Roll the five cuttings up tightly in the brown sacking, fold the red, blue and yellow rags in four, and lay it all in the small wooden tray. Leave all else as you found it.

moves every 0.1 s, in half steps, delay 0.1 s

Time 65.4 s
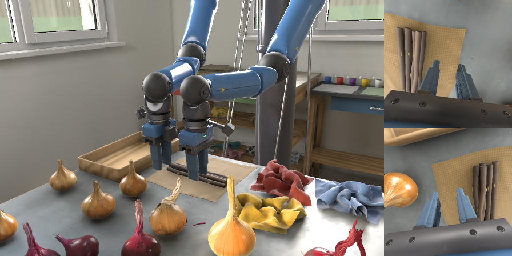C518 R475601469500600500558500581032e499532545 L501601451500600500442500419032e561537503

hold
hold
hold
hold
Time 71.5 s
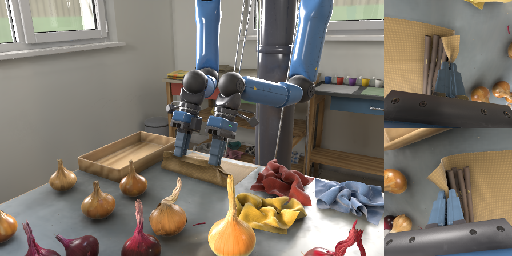C518 R487599485476591467553541574007e514557582 L512599467475591468447460426003e591559531

R513500516491500508500 L514500517490500507500
R513500516490500507500 L513500516491500508500
R511500514490500507500 L511502514491500508500
R509502513491500508500 L510502512490500507500
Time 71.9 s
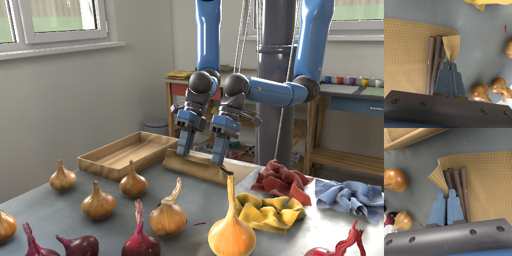C518 R489599488471588461551548571007e516559589 L515599470471588462449452429003e598560536

R509504513491500508500 L509502513490500507500
R510504512490500507500 L509504513491500508500
R510506512490500507500 L510506512491500508500
R509510513490500507500 L510508512491500508500
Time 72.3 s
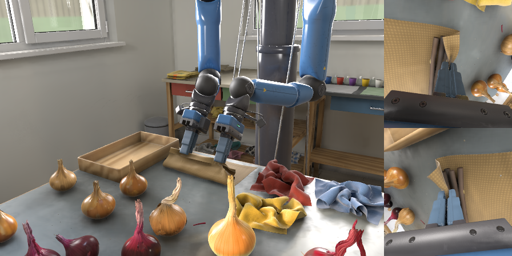C518 R492599491466583455548556568007e517560597 L517600473466583456452444433003e605560540

R509510513491500508500 L509510511490500507500
R509508511491500508500 L508510509490500507500
R506506506 L504506507493500504500
hold
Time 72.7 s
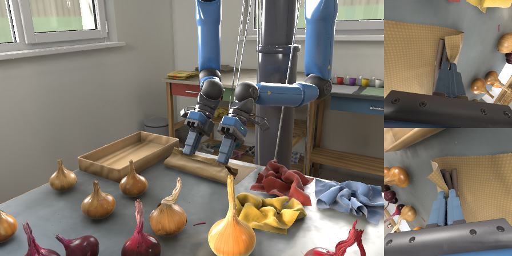C518 R493602494462577449544564563007e517560603 L519602475461577450455437437003e611560544

R500500500500500500500
hold
hold
hold
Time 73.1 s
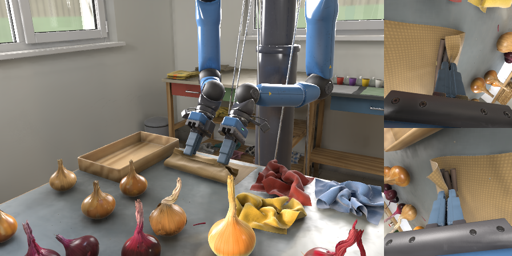C518 R494602494462577449544564563007e517560604 L519602476461577449455436438003e612560544

hold
hold
hold
R503504505497500502500 L503504505499500503500
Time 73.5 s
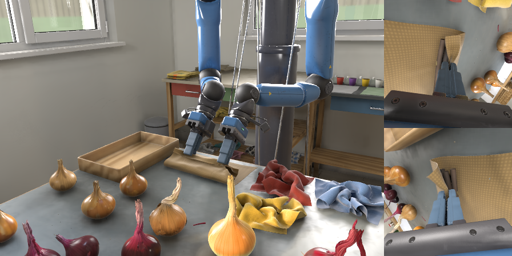C518 R494602494462577449544564563007e517560604 L519602476461577449455436438003e612560544

R507510510495500503500 L509508511496500505500
R508514512495500503500 L510512512493500504500
R508514509495500503500 L507514510493500504500
R504516507494500506500 L503516505493500504500
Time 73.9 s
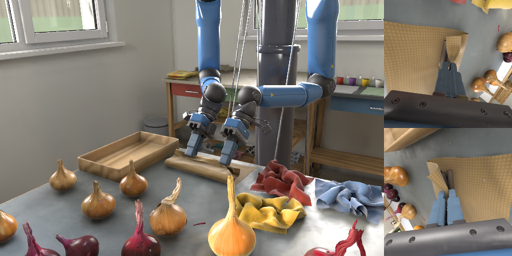C518 R495604496460574446543567561007e517560607 L520604477459574447457433439003e615559546

R502516503493500504500 L504516502493500504500
R503510501 L501510502
R501502502498500501500
R501500502
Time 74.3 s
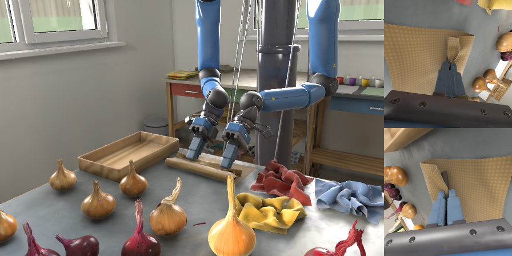C518 R496607497458571443541570558007e517560609 L521607478457571444459429442003e617559547

hold
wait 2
R500500500500500500510 L500500500500500500507
hold
hold
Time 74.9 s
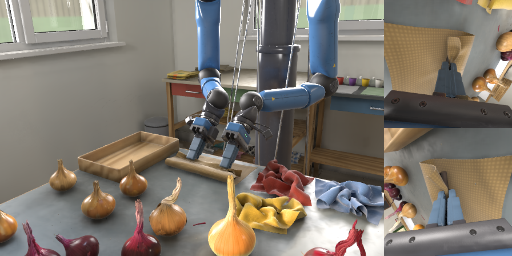C518 R496607497458571443541571558007e517560610 L521607478457571444459429442003e617559547

hold
hold
R500498500500500500495
hold
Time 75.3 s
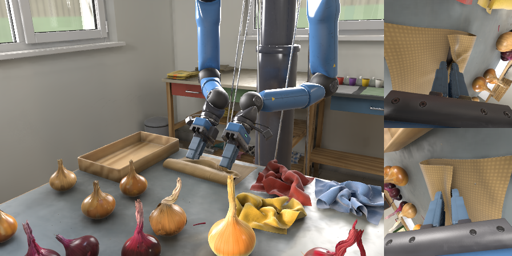C518 R496607497458571443541571558017e517560610 L521607478457571444459429442009e617559547

R500500500
hold
hold
hold
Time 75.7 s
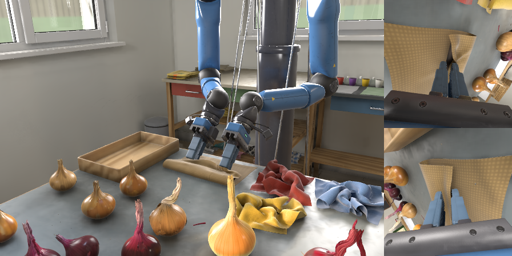C518 R496607497458571443541571558017e517560610 L521607478457571444459429442009e617559547

hold
hold
hold
R498500501500500500497
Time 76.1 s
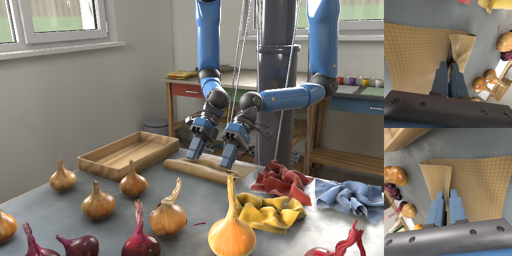C518 R496607497458571443541571558012e517560610 L521607478457571444459429442009e617559547

hold
R500500500500500500508 L500500500500500500507
hold
L501500502
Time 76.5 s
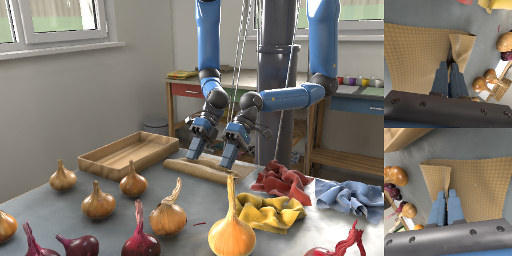C518 R496607497458571443541571558008e517560610 L521607478457571444459429442009e617559547

hold
hold
hold
R500498500500500500508 L500500500500500500508
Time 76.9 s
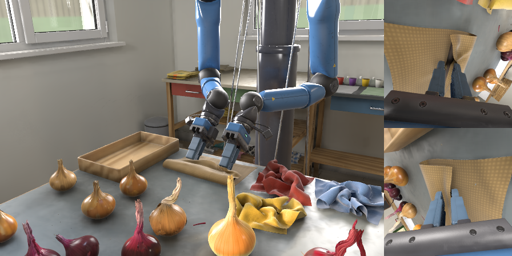C518 R496607497458571443541571558016e517560610 L521607478457571444459429442016e618559547

R501498502
R501500502500500500503 L500498500500500500503
R503496505 L505494504
R507490510500500500503 L508488509500500500503
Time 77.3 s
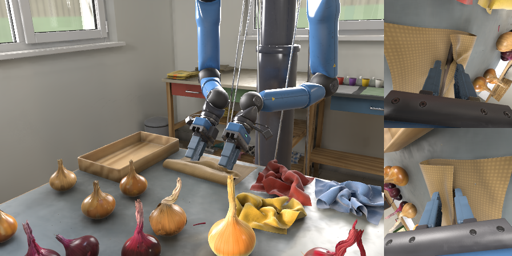C518 R496607497458571443541571558027e517560610 L521607478457571444459429442027e618559547

R513480516 L513480516
R516472518 L516474521
R513478516 L513480516
L504492507
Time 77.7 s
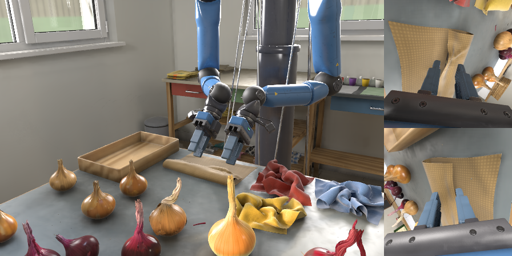C518 R499602500458571443541571558030e517560613 L524602482457571444459429442030e621558548

hold
hold
hold
hold
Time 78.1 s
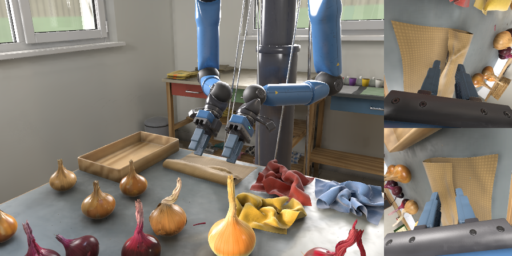C518 R499602501458571443541571558030e517560614 L524602482457571444459430442030e622558548

R493488493513500491510 L495488492512500492510
R487478484524500482520 L489478483524500482520
R487478480526500478500 L485480481527500480500
R488484482529500479530 L484484482527500480530
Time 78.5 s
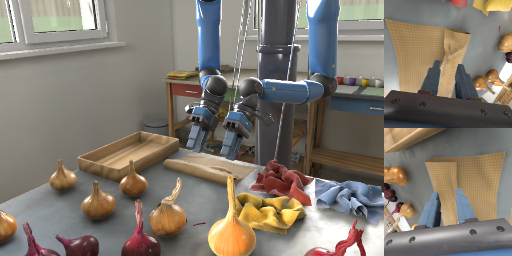C518 R497599499464580452547560565030e517560608 L523599480463580452453440435030e616559546

R486488483529500479500 L485488484528500477500
R487492484527500480515 L486492483528500477522
R486498483527500480500 L488498482526500478500
R485504481525500479505 L485504481526500481505
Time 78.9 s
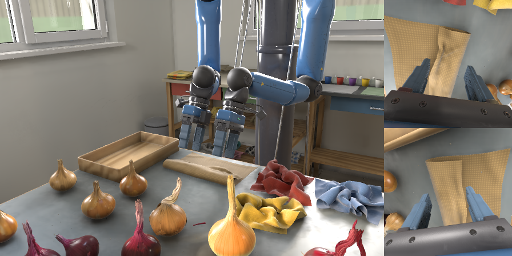C518 R494597494480594474555533577065e515559587 L519597476480594474445467424064e596560534

R484508479525500479500 L484510479526500481500
R485512481527500480504 L485512481526500478505
R487514484527500480500 L487514484526500478500
R492516488524500482500 L492516488524500482500
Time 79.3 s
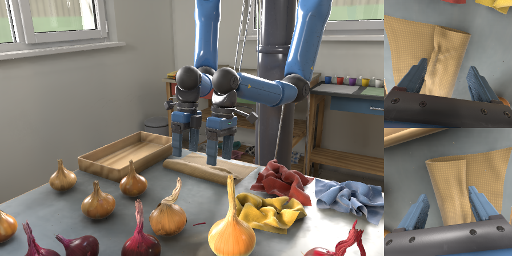C518 R491599490494599491558511581074e511555575 L516599472493599491442489420074e585557526

R497518495514500489500 L497518495515500490500
R500520500 L500520500
R501522502 L501522502
R501526502 L501526502
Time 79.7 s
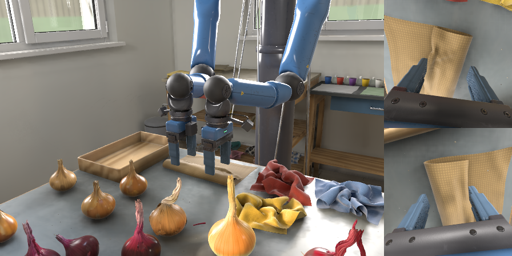C518 R490604489501600500558499581074e508551567 L515604471500600501441500419074e578554519

R500530500 L500530500
R500530500 L500530500
R500518500 L500518500
hold
